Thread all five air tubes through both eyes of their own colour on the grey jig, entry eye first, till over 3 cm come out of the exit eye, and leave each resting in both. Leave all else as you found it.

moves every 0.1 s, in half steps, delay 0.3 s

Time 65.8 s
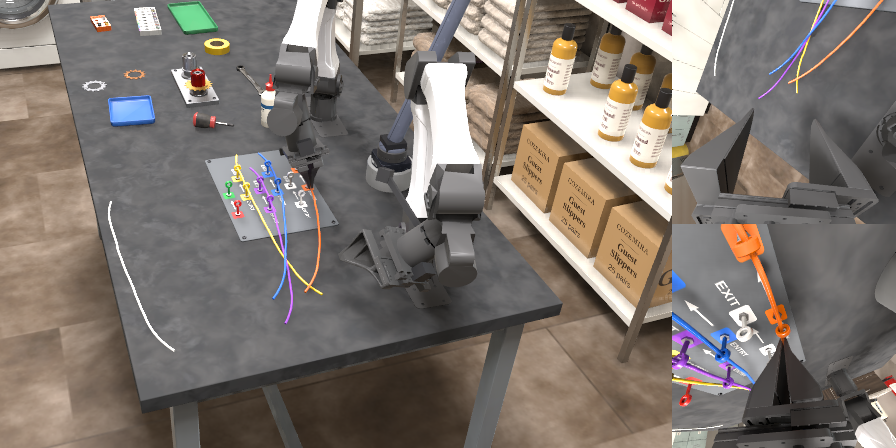C537 R496734590530593479593476527002 L518714505438578514569545557075

hold
hold
hold
R501482503498496504500 L491502504499502497500
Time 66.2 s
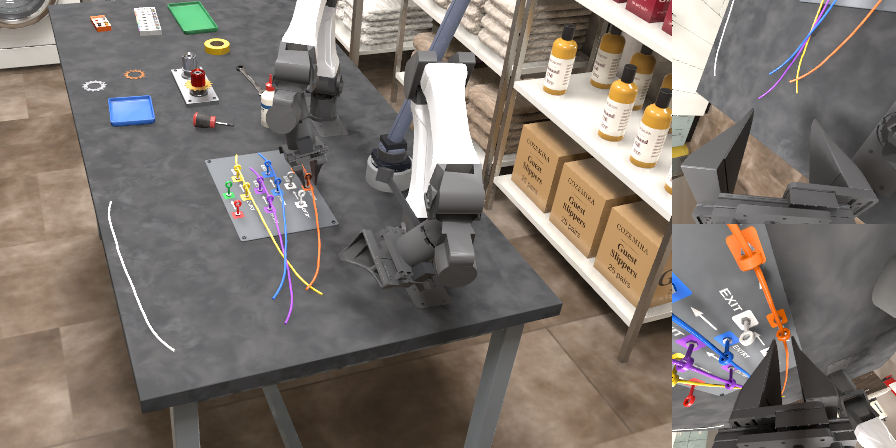C537 R496734591530593479593476527020 L518714505438578514569545557075

R498462504497496505500 L478504511498504495495
R478444504496496507500 L452506518499504493500
R455438504496496507500 L427510523500504491491
R429454511496494507500 L406512530500504491500
R406478517498494508500 L395514538502504492495
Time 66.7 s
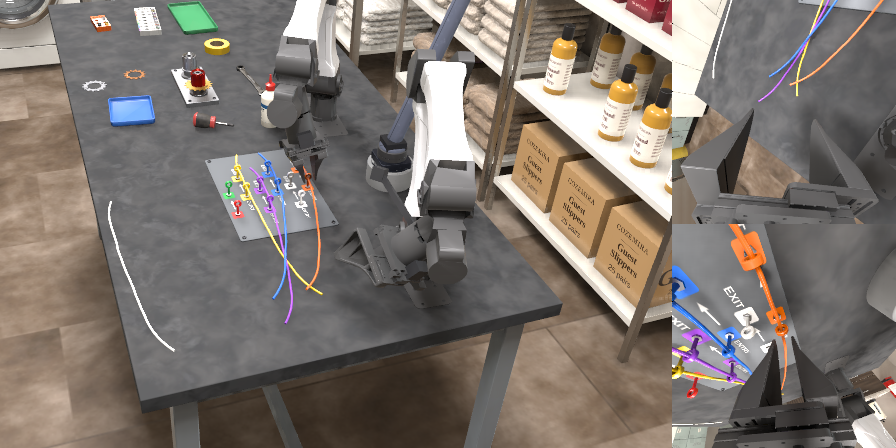C537 R494729592528594479593478529020 L513714507441579514571543555070

R396496523497494510500 L391514541502504492500
R394504522495494509500 L389514542503506490495
R397506521495494509500 L389514542502506487500
R393506519498494508500 L386514543502506487496
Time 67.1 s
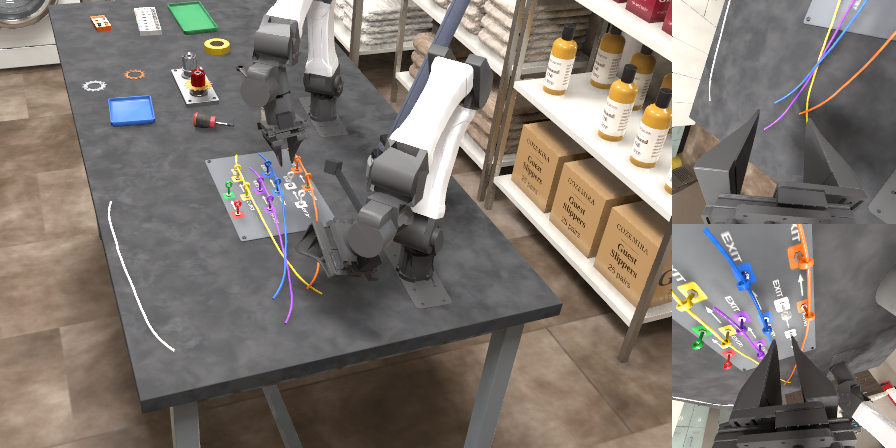C537 R481723594525594478593483532020 L496716512445582516575539553061

R391502520498492508500 L382514541501506489500
R389502519498494508500 L384516537501506489495
R392506521498494508500 L390520540500508487500
R401512521498494508500 L395522543501508485495
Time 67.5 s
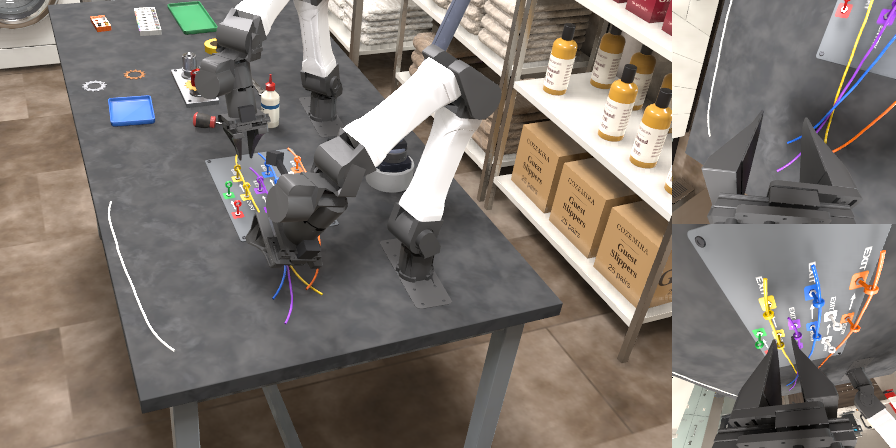C537 R460724597520595476593490536020 L474719521452586520580533550052

R419514517497494505500 L396520545503508486500
R442512508497496505500 L396518545503506486495
R465508502 L392518544500506487500
L391520541500508487496
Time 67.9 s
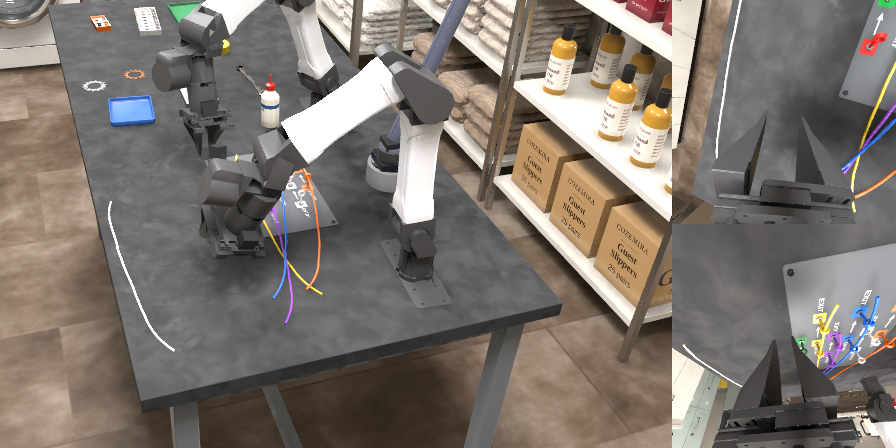C537 R440726601516595475591496540020 L452722529461589523585526546042

L391522541500508487500
L393522542502506487496
L403522540502504487500
L417520534501504489500
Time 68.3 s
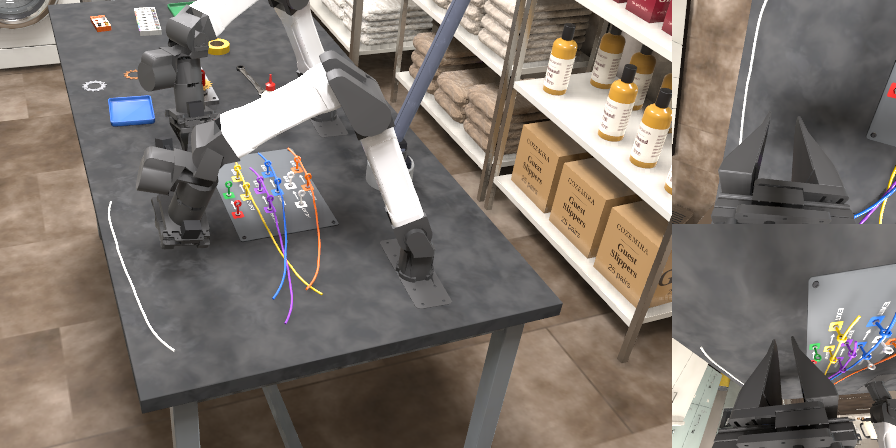C537 R435727602515595474591497542020 L428725538469592526589518542033

L446518526501506489500
L472514519500506491500
L489512512
L496508507500502496500
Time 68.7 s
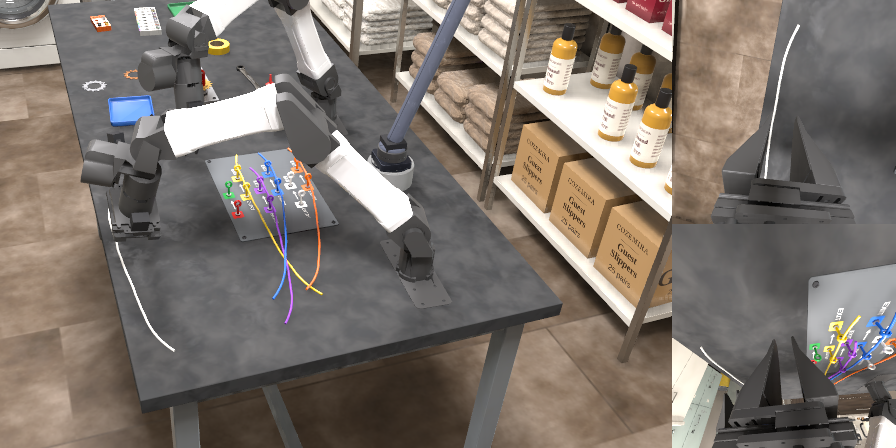C537 R435727602515595474591498542020 L411727544474593528591513539029

hold
hold
hold
hold
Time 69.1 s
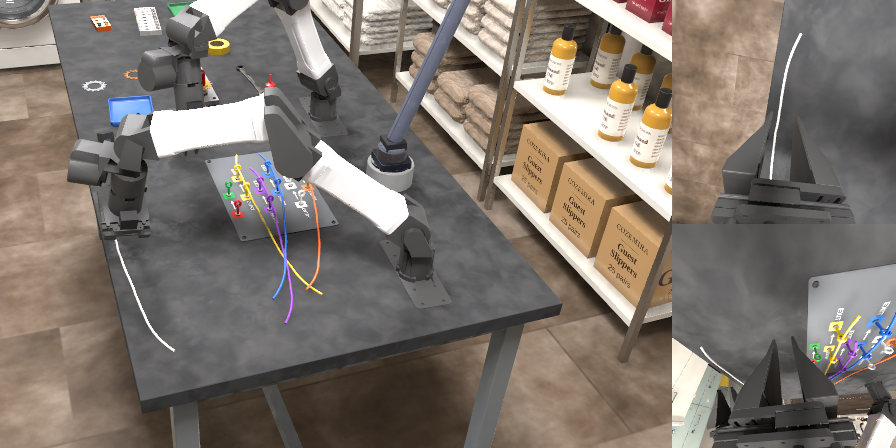C537 R435727602515595474591498542020 L409728546478593528592510537029

hold
L492520503500498500500
L484532501499496502500
L479542501498494504500
L483542502499494502500
L491540504
L501538503500498496500
